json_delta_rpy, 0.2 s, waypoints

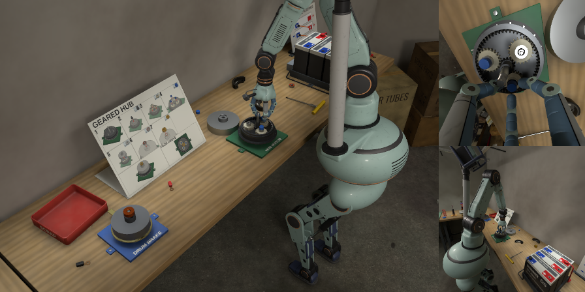R 260 177 97, -5 2 -100, 76 -65 -5, 27, tips 0 -21 146, 19 10 147, -19 10 146. Base. Camera -687 1299 1133, 57 -53 -63, -69 -73 -1

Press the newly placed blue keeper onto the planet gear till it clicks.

{"arm": {"position": {"x": -0.2, "y": 0.3, "z": 9.0}, "rotation": {"roll": -1.7, "pitch": -2.5, "yaw": 0.0}, "grip": 0.15, "thumb": {"thumb_x": 0.0, "thumb_y": 5.0, "thumb_z": 0.0}, "index": {"index_x": -5.0, "index_y": -2.0, "index_z": 0.0}, "middle": {"middle_x": 4.0, "middle_y": -1.0, "middle_z": 0.0}}}
